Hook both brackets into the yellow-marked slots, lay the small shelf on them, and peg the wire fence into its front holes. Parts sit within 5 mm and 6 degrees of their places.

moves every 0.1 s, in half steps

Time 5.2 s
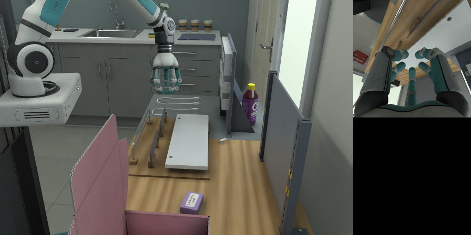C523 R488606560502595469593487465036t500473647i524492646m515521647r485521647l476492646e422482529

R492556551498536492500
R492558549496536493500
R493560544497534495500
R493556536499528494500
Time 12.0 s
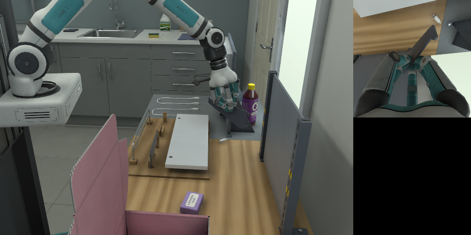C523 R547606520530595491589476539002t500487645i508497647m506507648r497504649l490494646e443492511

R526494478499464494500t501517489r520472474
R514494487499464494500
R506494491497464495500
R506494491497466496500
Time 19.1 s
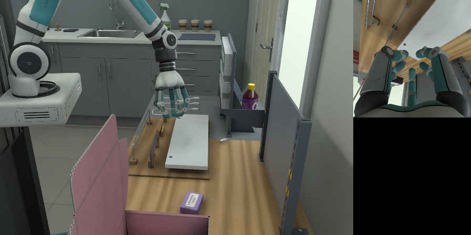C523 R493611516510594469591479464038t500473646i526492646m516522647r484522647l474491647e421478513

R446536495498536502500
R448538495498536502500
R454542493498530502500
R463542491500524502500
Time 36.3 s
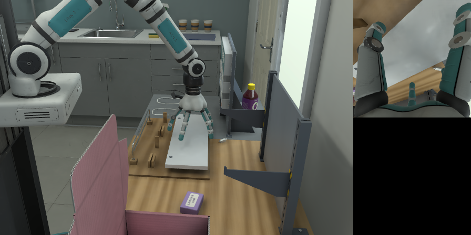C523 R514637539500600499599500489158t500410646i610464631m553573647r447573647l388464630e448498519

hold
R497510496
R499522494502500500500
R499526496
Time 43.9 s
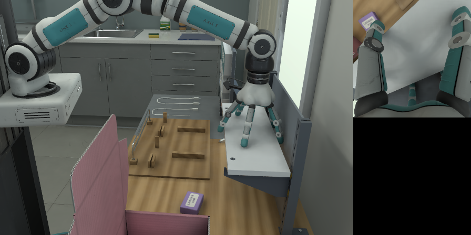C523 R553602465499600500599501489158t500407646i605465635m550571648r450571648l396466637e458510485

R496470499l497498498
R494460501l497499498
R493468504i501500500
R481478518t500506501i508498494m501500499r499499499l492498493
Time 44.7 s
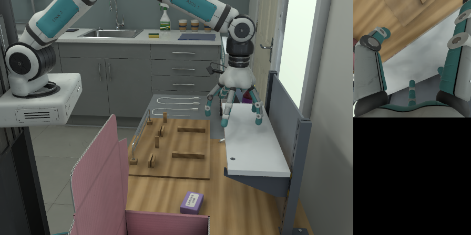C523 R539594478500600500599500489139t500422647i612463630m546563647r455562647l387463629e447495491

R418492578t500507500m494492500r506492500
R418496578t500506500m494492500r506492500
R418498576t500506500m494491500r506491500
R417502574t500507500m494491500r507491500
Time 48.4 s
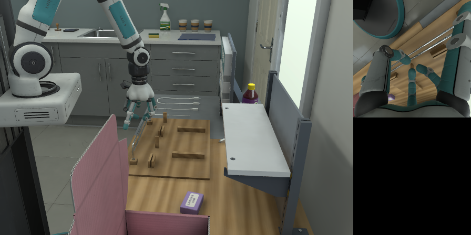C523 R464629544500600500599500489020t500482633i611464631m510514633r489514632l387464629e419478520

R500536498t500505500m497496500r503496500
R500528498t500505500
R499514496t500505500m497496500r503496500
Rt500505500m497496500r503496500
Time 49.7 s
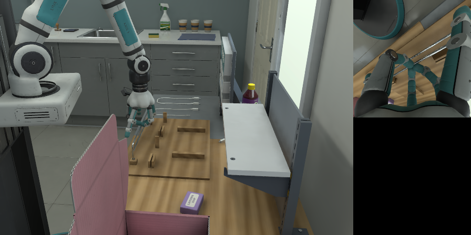C523 R464635544500600500599500489002t500492632i606466635m506507633r494507632l394466635e424481522

Ri494502505r503497498l506502504
R498496498i497501502l506502504
R498482498l505501503
R499468496i501500499l505501503
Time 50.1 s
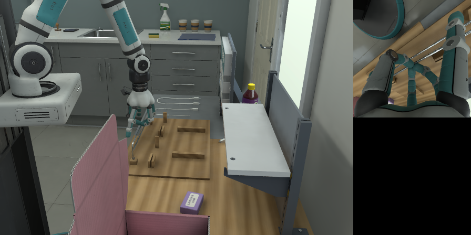C523 R464634544500600500599500489002t500492632i600467639m506507633r494507633l401468640e423480522

R504462491i498501501l504501502
R511462483i497501502l503501502
R526454470i496501502l503501501
R542442455i497501502
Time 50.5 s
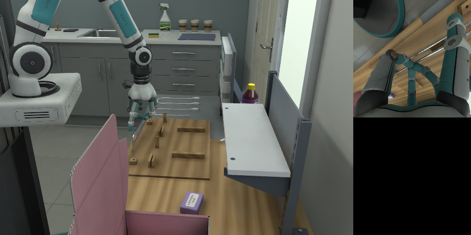C523 R467625540500600500599500489002t500492632i598468641m506507633r494507633l406469643e417477517

R549434443i497501502
R554432438500500502500i497501502
R556434435i498500501
R558436435
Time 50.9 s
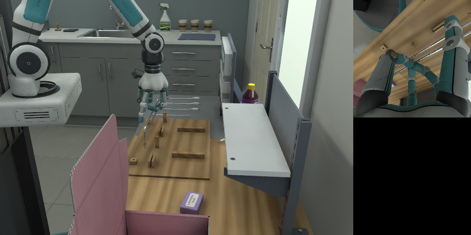C523 R479611528499600501599501489002t500492632i595469643m506507633r494507633l407470643e413474508

R557440431
R558442427
R558446425i500501500
R560452424
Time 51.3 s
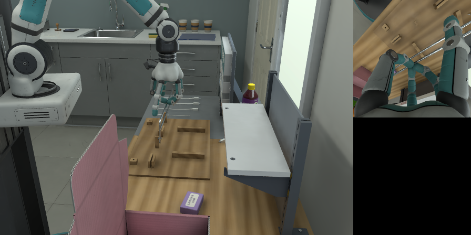C523 R492599512499600501599501489002t500492632i594469643m506507633r494507633l407470643e412473503

R560456424i499501500
R561458422
R563460421
R566464423
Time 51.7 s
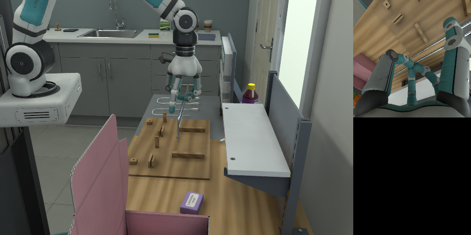C523 R506590496499600501599501489002t500492632i593470643m506507633r494507633l407470643e419476499

R570470426500500500500
R573476428
R575484429
R574488432
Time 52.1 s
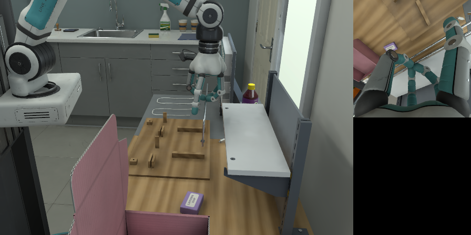C523 R522585480499600501599502489002t500492632i593470643m506507633r494507633l407470643e430482493

R565488439
R555490452
R540492465
R524494477
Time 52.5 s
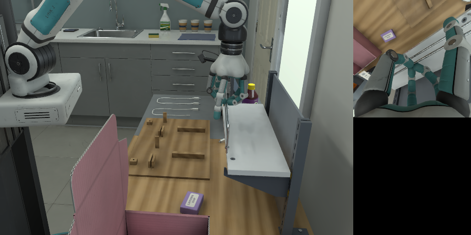C523 R535583469499600501599502489002t500492632i593470643m506507633r494507633l407470643e440490488

R510496488
hold
hold
hold
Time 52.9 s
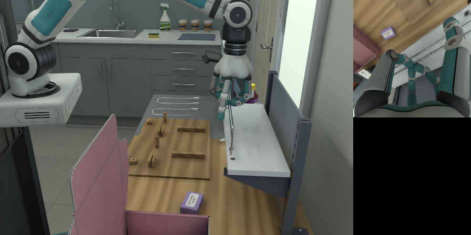C523 R536583467499600501599501489002t500492632i593470643m506507633r494507633l407470643e441491488

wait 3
R498496500
hold
hold
R498498500
hold
hold
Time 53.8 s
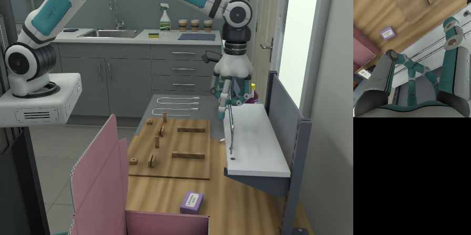C523 R536583468499600501599501489002t500492632i593470643m506507633r494507633l407470643e441491488

R498500498502498500500
R498502498
R498502498504498497500
R498500498
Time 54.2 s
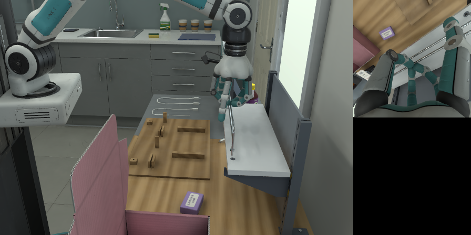C523 R537584467500600502600500490002t500492632i593470643m506507633r494507633l407470643e441491487

R498498498502498498500
hold
hold
R498498498
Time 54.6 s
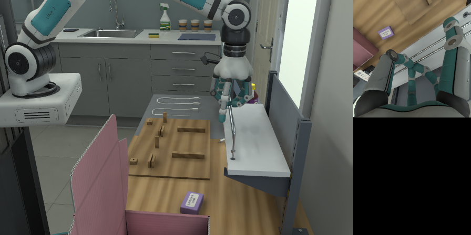C523 R537584467501600503600500491002t500492632i593470643m506507633r494507633l407470643e441491487

hold
hold
hold
R498498500
R498500500
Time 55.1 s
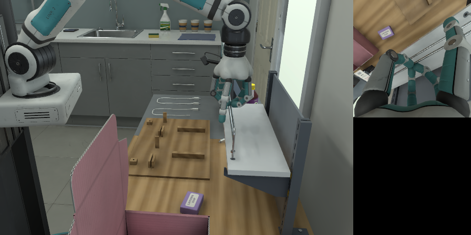C523 R537584467501600503600500491002t500492632i593470643m506507633r494507633l407470643e441491487

hold
R498502498
R498504498
R498504498
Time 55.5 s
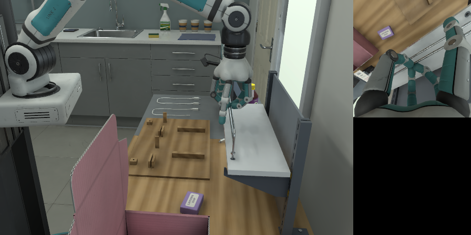C523 R537585467501600503600500491002t500492632i593470643m506507633r494507633l407470643e441491487

R498506500
R498506500
hold
hold
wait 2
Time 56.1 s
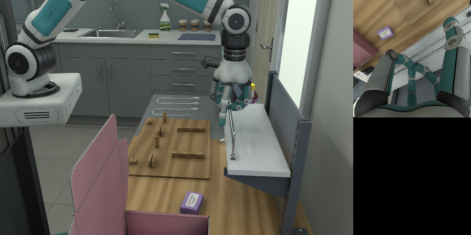C523 R537587467501600503600500491002t500492632i593470643m506507633r494507633l407470643e442491487

hold
R498502500
R498506500
R498508498
R498506498t500502498m497498498r502498498
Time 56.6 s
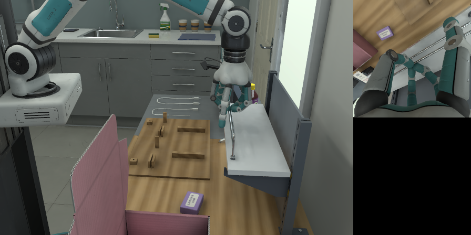C523 R537588467501600503600500491002t500492632i593470643m506507633r494507633l407470643e442492487

Rt500501499m499499499r501499499
R498500500t500499500m500501500r500501500
R498500500m501501500
Rt500499500r499501500
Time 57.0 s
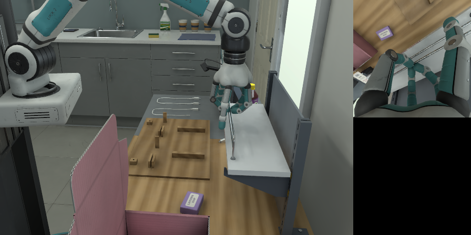C523 R537589467501600503600500491004t500491632i593470643m507508634r493508633l407470643e442492487

Rt500498500m501501500r499501500
Rt500496500m502503500r498503500
Rt500493500i506498496m503505499r497505499l493498496
R498496498t500499500i510497494m500501499r500501499l490497494
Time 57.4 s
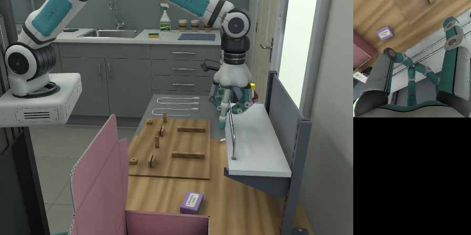C523 R537589467501600503600500491011t500487632i595470642m509511633r491510633l406469642e443492487

R498480498t500498500i512496492m501502500r499502500l490497494
R496460501t500495500i511496492m502504500r498504500l491497494
R492446502t500491500i508497494m504507500r496507500l492497494
R484444501i506498495m504506500l492497494
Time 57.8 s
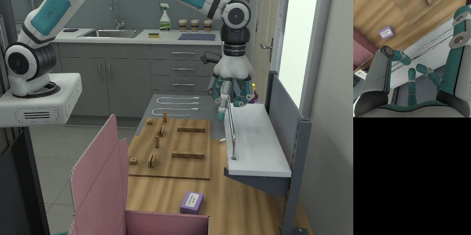C523 R536582467501600503600499491021t500481633i608465633m511515633r489514632l394466635e440490487

R470452502t500496500i504498496l494498495
R456464505498500502500i503499497
R446478505499500504500r499501500l499500499
R442486504501500506500l497499497
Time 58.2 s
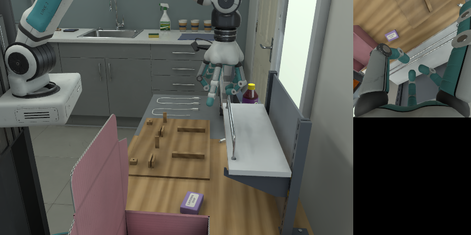C523 R528574468500600502600501491029t500477632i612464629m514518633r487518633l390464632e432484489

R440486504500500502500
R442482504500500498500l497499497
R452482504501500496500
R466488503
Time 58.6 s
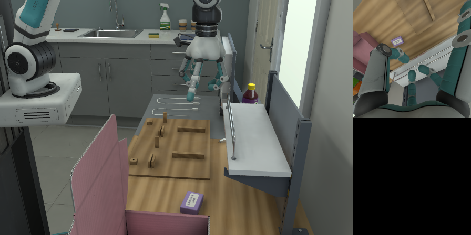C523 R516571469500600503600500491030t500477632i612464629m514518633r486518633l388464630e422477491

R484494501
R496498501500500500500
hold
hold
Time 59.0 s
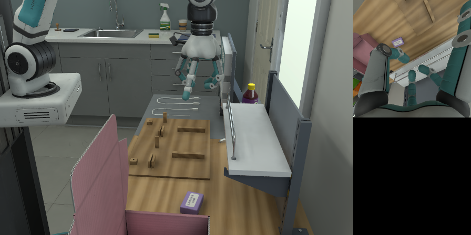C523 R514570470501600503600499491030t500477632i612464629m514518633r486518633l388464630e420476492

R496498499
hold
hold
hold
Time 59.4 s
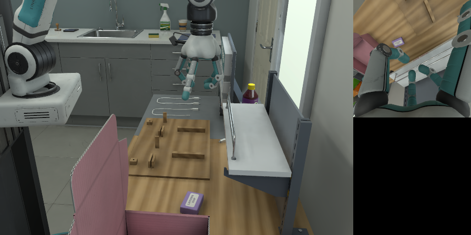C523 R514570470501600503600499491030t500477632i612464629m514518633r486518633l388464630e420476492

hold
hold
hold
hold
